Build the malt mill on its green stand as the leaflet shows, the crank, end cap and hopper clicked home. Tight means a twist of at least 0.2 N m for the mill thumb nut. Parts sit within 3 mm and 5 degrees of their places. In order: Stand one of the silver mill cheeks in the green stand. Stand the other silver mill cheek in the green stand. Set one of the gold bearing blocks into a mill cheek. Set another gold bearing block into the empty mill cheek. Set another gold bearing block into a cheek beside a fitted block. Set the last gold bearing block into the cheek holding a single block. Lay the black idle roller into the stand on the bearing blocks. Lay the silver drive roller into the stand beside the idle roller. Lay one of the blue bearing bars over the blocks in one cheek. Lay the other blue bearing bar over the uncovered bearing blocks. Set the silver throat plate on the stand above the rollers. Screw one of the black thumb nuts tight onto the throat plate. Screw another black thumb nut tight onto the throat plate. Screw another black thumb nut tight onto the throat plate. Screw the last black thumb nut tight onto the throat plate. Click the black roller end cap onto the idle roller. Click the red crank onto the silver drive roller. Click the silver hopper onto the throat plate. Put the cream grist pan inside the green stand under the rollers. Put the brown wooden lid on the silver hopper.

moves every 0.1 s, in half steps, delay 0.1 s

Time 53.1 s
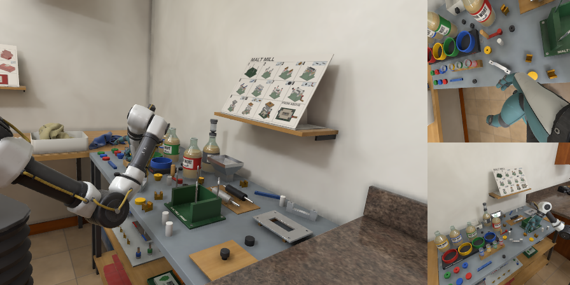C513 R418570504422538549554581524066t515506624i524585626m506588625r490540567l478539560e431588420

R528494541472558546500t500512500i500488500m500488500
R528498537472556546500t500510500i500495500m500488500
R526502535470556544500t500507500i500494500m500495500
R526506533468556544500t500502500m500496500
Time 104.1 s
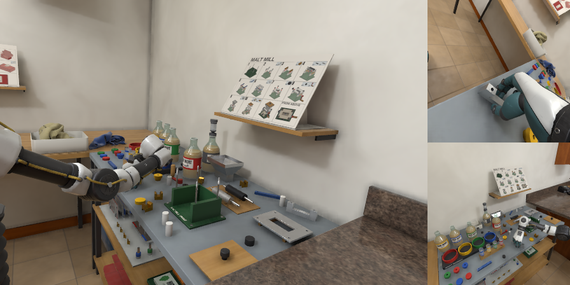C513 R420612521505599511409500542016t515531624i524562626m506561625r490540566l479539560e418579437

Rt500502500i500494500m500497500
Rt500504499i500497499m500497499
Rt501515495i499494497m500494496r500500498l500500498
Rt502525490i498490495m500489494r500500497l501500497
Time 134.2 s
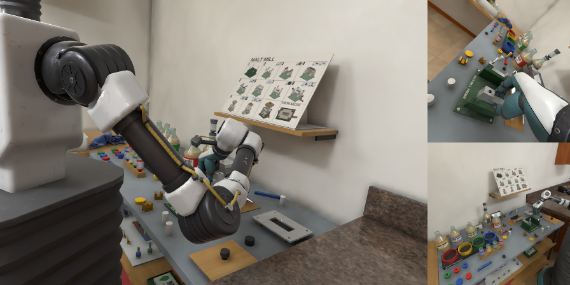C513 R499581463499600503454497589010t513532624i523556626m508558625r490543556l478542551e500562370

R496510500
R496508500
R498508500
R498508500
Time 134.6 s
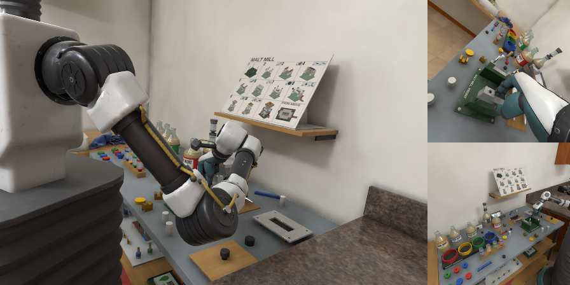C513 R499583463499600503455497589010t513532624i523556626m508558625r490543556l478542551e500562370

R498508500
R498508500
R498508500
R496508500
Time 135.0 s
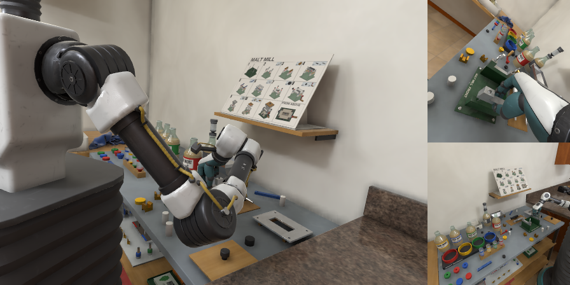C513 R499586463499600503455497589010t513532624i523556626m508558625r490543556l478542551e499563370

R496508498
R498510498
R498510500
R498508500
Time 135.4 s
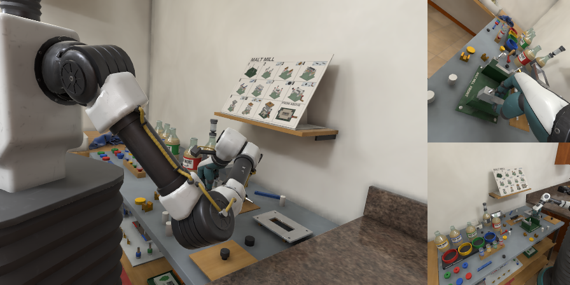C513 R499588462499600503454497589010t513532624i523556626m508558625r490543556l478542551e498564369

R498506500
R498508500
R496508500
R496510500
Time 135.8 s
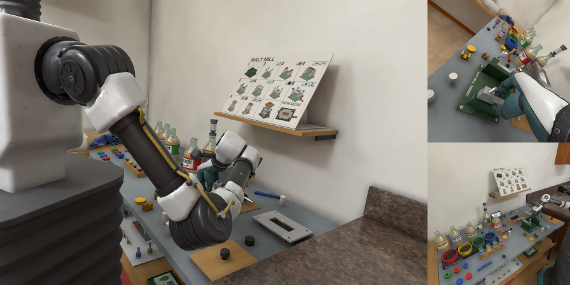C513 R499591463499600503455497589010t513532624i523556626m508558625r490543556l478542551e497565369

R498508500
R498510500
R498508500
R498508500
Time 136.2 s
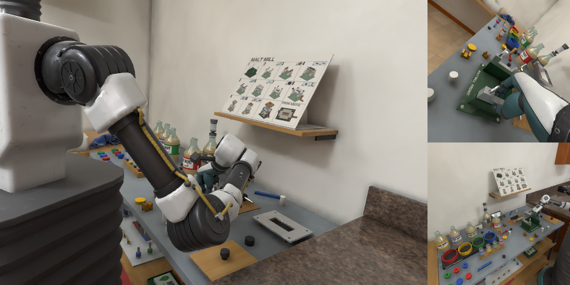C513 R499593463499600503455497589010t513532624i523556626m508558625r490543556l478542551e496565369

R498506500
hold
hold
hold
Rt503516495i499492497m499492497
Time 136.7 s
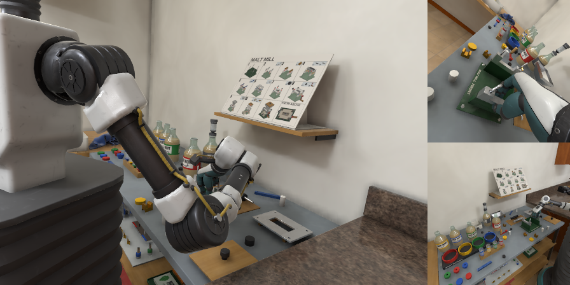C513 R499594463499600503455497589011t513531625i523556626m508559626r490543556l478542551e495566368

Rt500502500i500499500m500499500
Rt500498500i500502500m500502500
R498496500t500496500i500504500m500504500
R498478500t501492499i500511499m500509499r500499502l500499501
R498454500t502492499i500512499m499509499l500498504
R498434500t502497500i500508500m499506500r500498506l501497504
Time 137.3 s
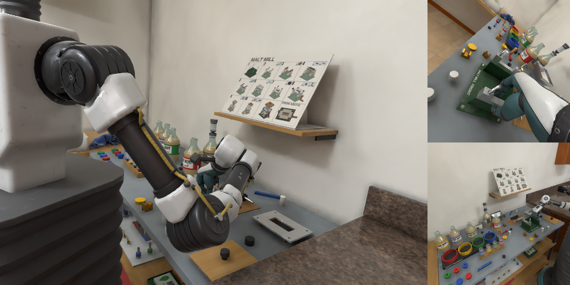C513 R499590463499600504455497589027t514524624i523566625m507567625r490542558l478541552e497565369

R494430502t501498500i500506500m499505500r500499504l501499505
R481426515504502498500t501498500m499504500
R464430530512504493500r500500502l501500503
R444450545517506489500r500500502
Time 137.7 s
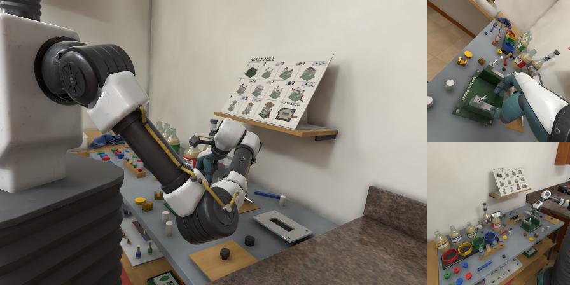C513 R496577465501600506456495589035t515522624i523572625m506572625r490541562l478539557e499562373

R433476554523508487500l500500502
R438492547521508487500r500500502l500500502
R458496534516506491500r500500502
R479496517510504495500
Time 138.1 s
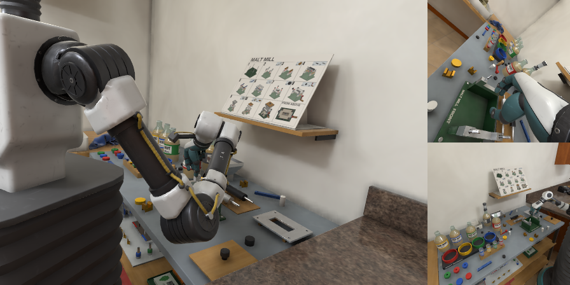C513 R486574474510598518459487590036t515521624i523572625m506572625r490541564l478539559e491568378

R492498506r500500501
hold
hold
hold
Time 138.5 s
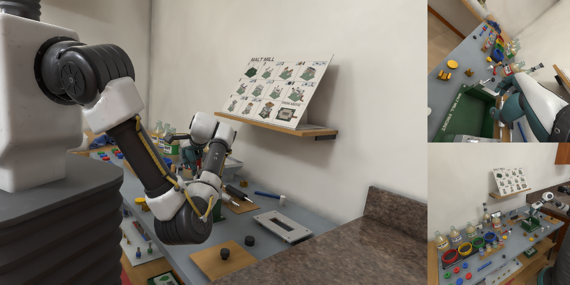C513 R485574476511597521460485590036t515521624i523572625m506572625r490541565l478539560e488570379

hold
R496498500
R496500502
hold
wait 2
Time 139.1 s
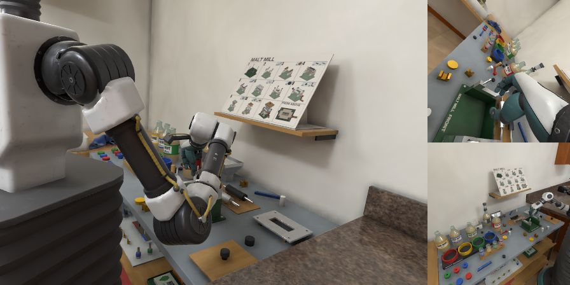C513 R485574476511597521460485590036t515521624i523572625m506572625r490541565l478539560e487571379

hold
B499505497
B496514491
B493524485
R486492501500500498500 B491533480
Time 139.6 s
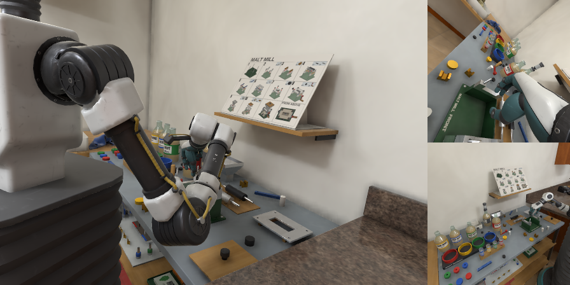C513 R484575475511597521462485591036t515521624i523572625m506572625r490541565l478539560e481571379

B490541474
B488547470
B487551468
B486554467
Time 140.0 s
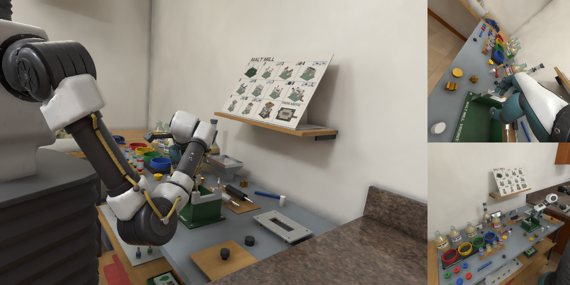C513 R472574473513597520468485593036t515521624i523572625m506572625r490541565l478539560e466571377

B486554466
B487552467
B488548469
B489543473
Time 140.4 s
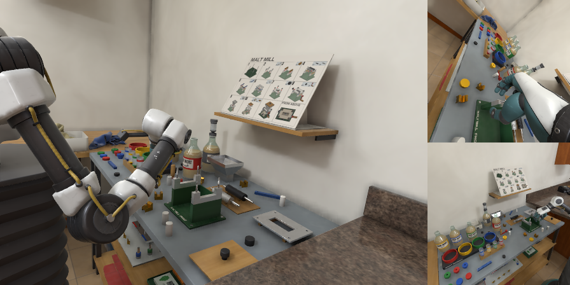C513 R455574471515597518478485596036t515521624i523572625m506572625r490541565l478539560e437571376

R504500500 B491536478
B493528483
B495518488
hold
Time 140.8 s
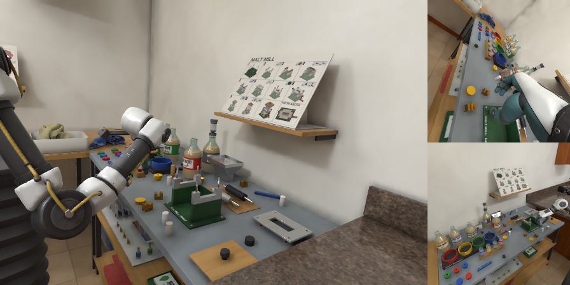C513 R445574471516597517484485598036t515521624i523572625m506572625r490541565l478539560e423570376

hold
hold
hold
hold
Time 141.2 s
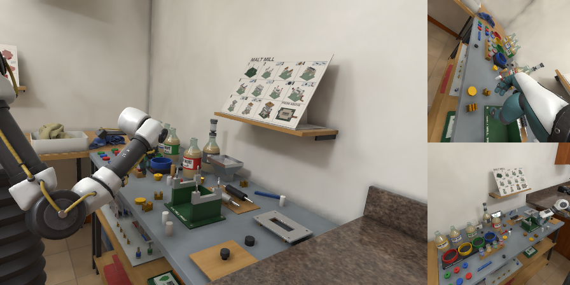C513 R446574470516597517485485598036t515521624i523572625m506572625r490541565l478539560e423570376

hold
hold
hold
hold
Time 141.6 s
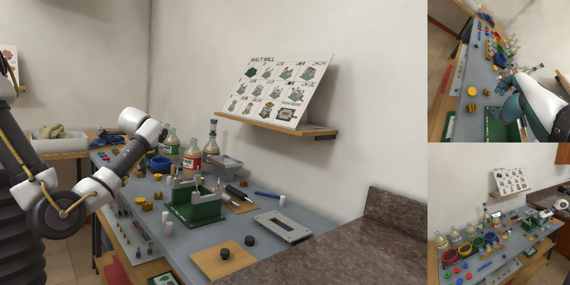C513 R445574471516597517485485598036t515521624i523572625m506572625r490541565l478539560e423571377

hold
hold
R511510517498500500500
R526526535496502500500
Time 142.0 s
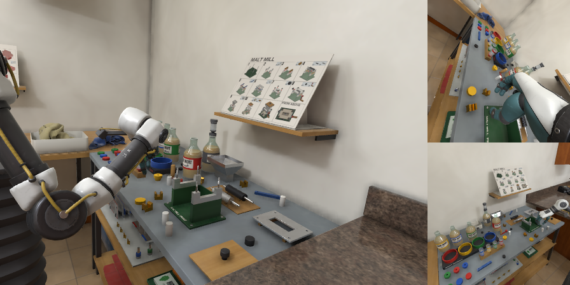C513 R446574471516597517485485598036t515521624i523572625m506572625r490541565l478539560e423571378

R539546556494500500500
R542560570492498500500
R532572580490494501500
R517576585488490499500
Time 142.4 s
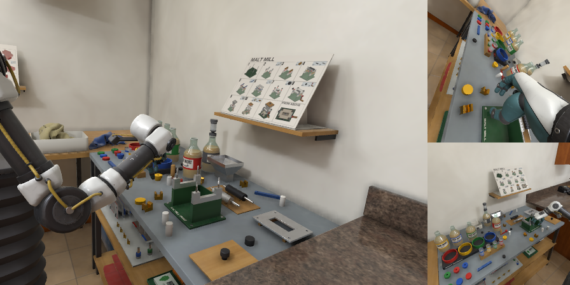C513 R452583480515598514485489598036t515521624i523572625m506572625r490541565l478539560e421572388

R496570580488486499500
R484558569488486501500
R479542551492488500500
R480528537494490498500
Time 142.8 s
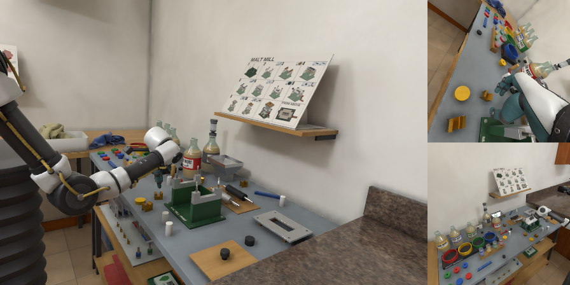C513 R453598496513599505476498597036t515521624i523572625m506572625r490541565l478539560e416570408

R487514519
hold
R496498500500498500500
hold
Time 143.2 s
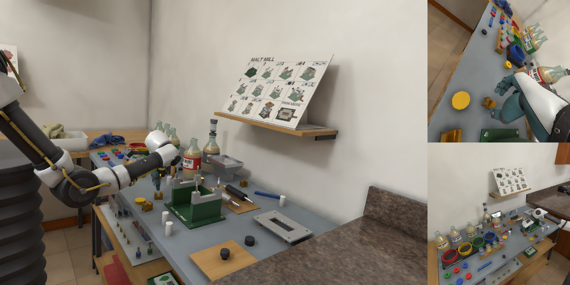C513 R451602500514599504472500596036t515521624i523572625m506572625r490541565l478539560e415569410

hold
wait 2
R500496498
hold
hold
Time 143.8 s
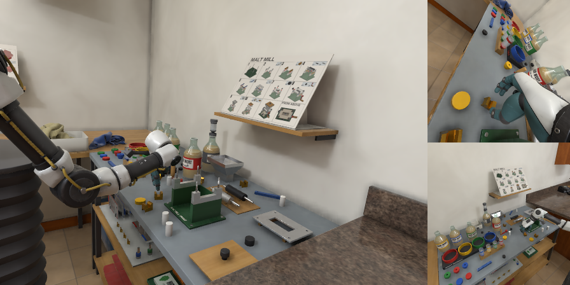C513 R451601500513599504472500596036t515521624i523572625m506572625r490541565l478539560e415569411

hold
R500514498
R504530498
R504540498
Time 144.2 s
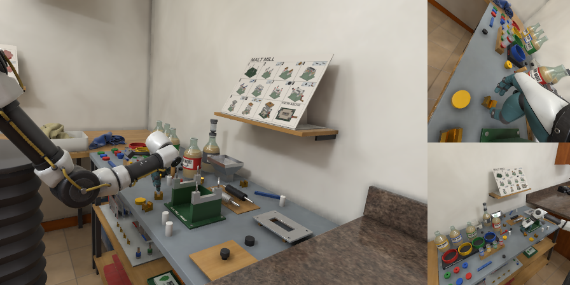C513 R452604499513599504472500596036t515521624i523572625m506572625r490541565l478539560e415569410

R504534500
R502532500
R500528502t500504500i500496500m500496500
R498516502
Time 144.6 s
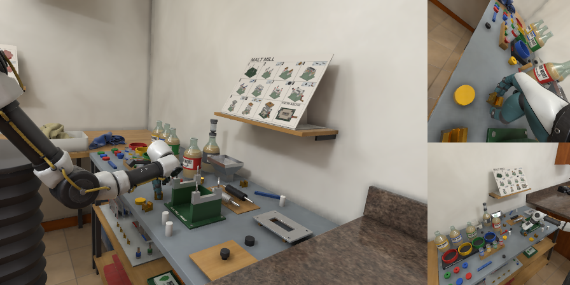C513 R453612499513599504472500596035t515522624i523571625m506572625r490541565l478539560e415569410

R498504500m500496500
Rt500503500i501496500m500496500
R498498498500502500500t500503500m500496500
Ri500496500m500496500
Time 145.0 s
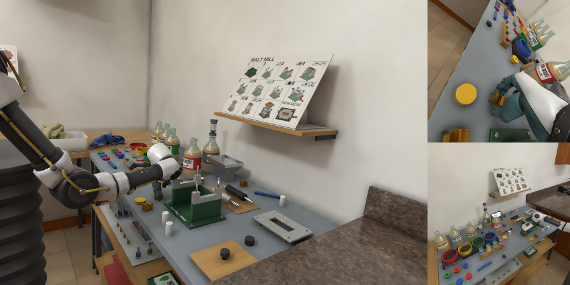C513 R453613500513599504472500596025t515526624i524566625m506566625r490541565l478539560e415569410

Rt500503500i500496500m500496500
Rt500503500i500496500m500496500
Rt500503500i500496500m500495500
Ri499499500m500499500
Rt500509498i499497499m500497498r500500498l501500498
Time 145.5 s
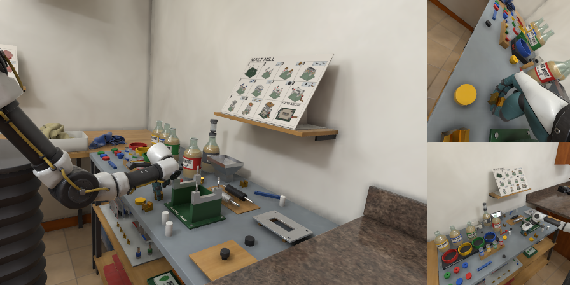C513 R453612500513599504472500596021t515527624i524563626m506563626r490541565l478539560e415569410

R498498500t501516496i499494498m500494497r500500497l501500497
R498486500t501517495i499493498m500493497
R498462500t501517495i499491497m500491497r500500497l501500497
R502432504500498500500r500500497
R507406510l501501498
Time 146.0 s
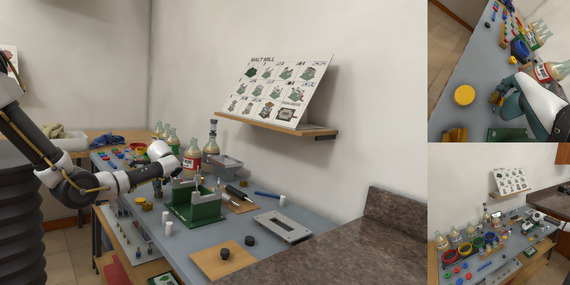C513 R453607500513599504472500596018t515530624i524563625m507563625r490541561l479539556e416569410

R513386511502496500500r500501497l500500498
R520370507500492500500
R530364498498488500500r500501497l500500498
R540362490498484500500
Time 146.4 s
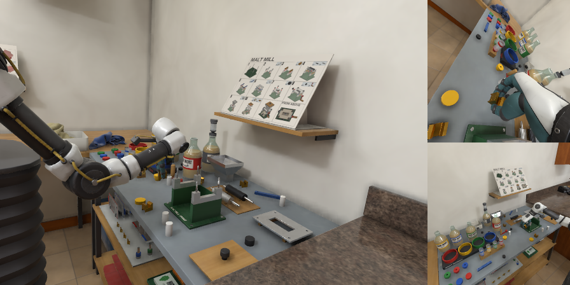C513 R458583501513599505467500595018t515529624i524562625m507562625r490541558l479539554e424562415

R553370477498478498500
R570384466498472498500t502517495r500501498l500501499
R578434460498468500500
R574508462502472502500
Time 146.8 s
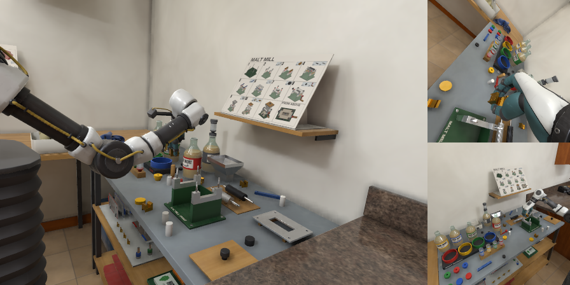C513 R469563496513599506454501589018t515529624i524562625m507562625r490542557l479540552e435551417

R552566469502478502500r499501499l500501499
R527586479
R505576488
R496558492
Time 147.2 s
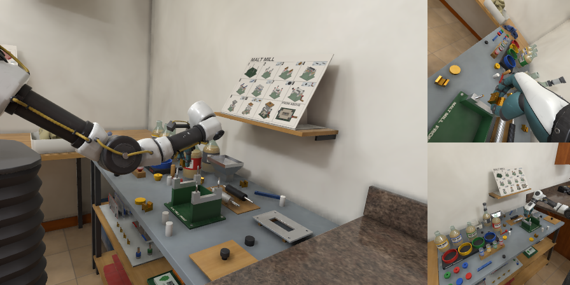C513 R478575491511599508443500582018t516529624i524562625m507562625r490543556l478541551e441547414

R494534496
R496514498
hold
hold
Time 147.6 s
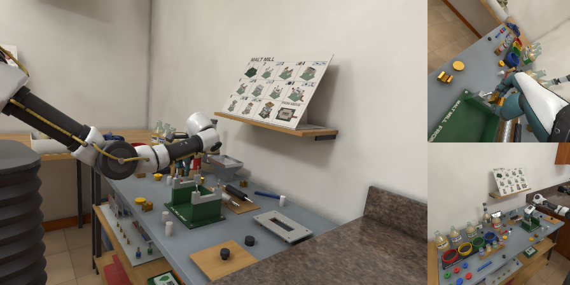C513 R478582490511599508443500582018t516529624i524562625m507562625r489543556l478541551e439550412

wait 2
R496496500500498498500
R496500500502498496500
R496502502
R496504500
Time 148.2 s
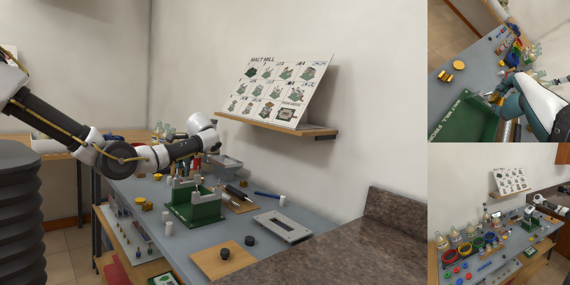C513 R478583490513599509442500582018t516529624i524562625m507562625r489543556l478541551e439551411

R498502500
R498504500
R498502500
R496500500
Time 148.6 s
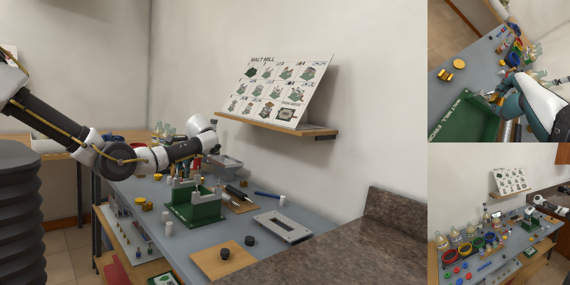C513 R478584490513599509442500582018t516529624i524562625m507562625r489543556l478541551e439551411

R496500500
R496500500
R496502500
R496504500
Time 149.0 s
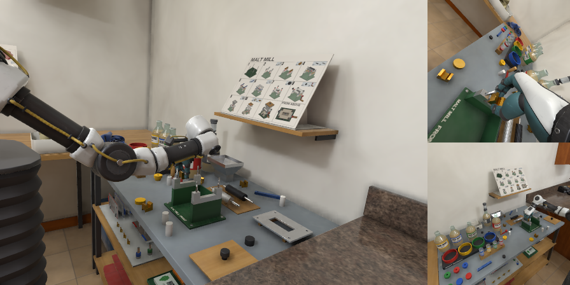C513 R478585490513599509442500582018t516529624i524562625m507562625r489543556l478541551e439551411

R496504498
R496506498
R496508498
R496510498
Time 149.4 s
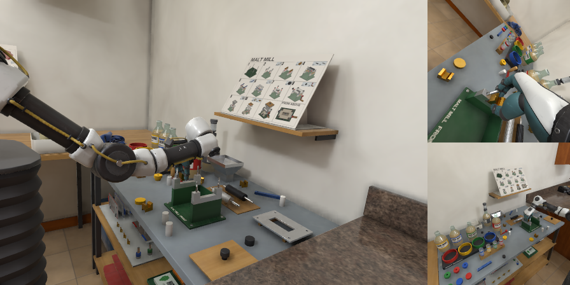C513 R478587490513599509443500582018t516529624i524562625m507562625r489543556l478541551e438552411

R496508498
R496508498
R496506500
R496506500
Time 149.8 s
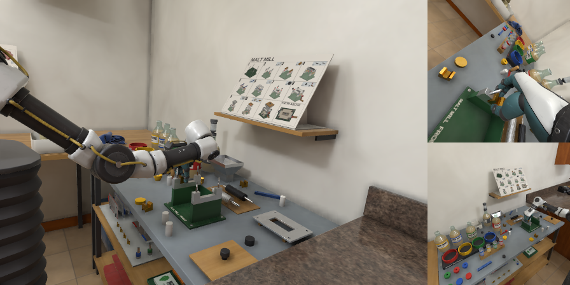C513 R478589490513599509442500582018t516529624i524562625m507562625r489543556l478541551e438552411

R496502500
R496502498
R498502500
R498500500i499493498m499491496
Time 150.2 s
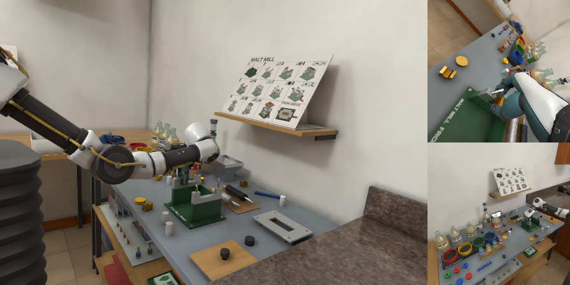C513 R477591490513599509442500582018t516529624i524562625m507562625r489543556l478541551e437553411

hold
R498496500
hold
hold
